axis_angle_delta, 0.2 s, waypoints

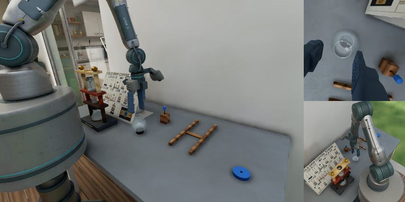R 380 -246 133, 0 0 -100, 99 -16 0, 56. Base. Camera -195 -686 423, 79 51 -34, 52 -85 -7

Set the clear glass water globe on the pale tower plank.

position: -0.2 0.0 -1.9
